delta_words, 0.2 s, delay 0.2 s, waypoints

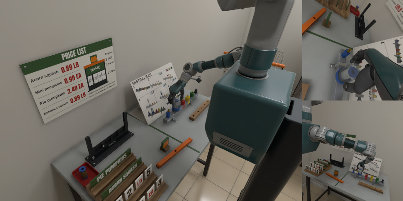R 167 707 1020, 1 100 0, -85 0 -53, 57, tips 15 11 124, 24 83 126, 6 83 125, -10 40 66, -22 39 59. Base. Camera 833, 0 57 82, 100 0 0

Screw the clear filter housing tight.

R up 2 ccw 51 open 1t500500500i500500500m500500500r500500499l500500500 B500501500
